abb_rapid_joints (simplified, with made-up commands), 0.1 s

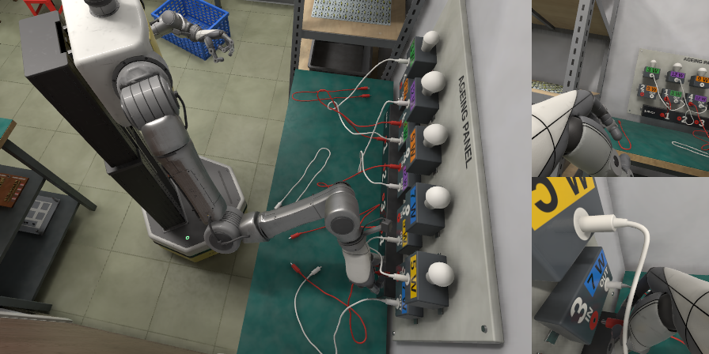R joints 4 38 27 103 0 -97 118, 458 -754 1002, 63 -21 -74, -56 -79 -25, 0, tips 18 40 123, 19 63 124, 7 48 68, -11 47 60. L joints -31 21 4 140 83 -48 -7, 360 186 940, 17 -84 -52, -90 8 -42, 11, tips 17 -32 122, 18 -70 124, 7 -47 80, -11 -44 71. Torso joints 796. Base. Camera 142 -787 1868, 15 42 -90, 92 -38 -2
T_ROB_R: MoveAbsJ [4.3,37.5,27.1,103.2,0.1,-96.6,118.3], v10, fine, tool0;
T_ROB_R: g_MoveTo 0.0;
T_ROB_R: Set_thumb [17.8,39.7,122.6];
T_ROB_R: Set_index [19.1,63.0,123.9];
T_ROB_R: Set_middle [7.3,48.5,67.8];
T_ROB_R: Set_ring [-11.2,46.7,59.7];
T_ROB_L: MoveAbsJ [-30.9,20.7,4.0,139.8,82.8,-48.4,-7.2], v10, fine, tool0;
T_ROB_L: g_MoveTo 10.9;
T_ROB_L: Set_thumb [16.5,-31.6,122.2];
T_ROB_L: Set_index [17.8,-70.2,123.9];
T_ROB_L: Set_middle [7.1,-47.1,79.6];
T_ROB_L: Set_ring [-10.8,-43.9,70.9];
Set_torso [796.1];
Set_base [0.0,0.0,0.0];

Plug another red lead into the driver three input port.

T_ROB_R: MoveAbsJ [4.5,37.5,27.0,102.9,-0.2,-96.8,118.6], v20, fine, tool0;
T_ROB_R: Set_thumb [18.9,45.9,120.3];
T_ROB_R: Set_index [19.8,57.4,121.5];
T_ROB_R: Set_middle [7.3,48.0,68.2];
T_ROB_R: Set_ring [-11.5,46.0,60.4];
T_ROB_L: g_MoveTo 11.1;
T_ROB_L: Set_thumb [16.1,-31.8,122.2];
T_ROB_L: Set_index [17.9,-70.5,123.0];
T_ROB_L: Set_middle [7.1,-47.2,79.8];
T_ROB_L: Set_ring [-10.8,-44.0,70.8];
Set_base [0.1,-0.1,0.0];
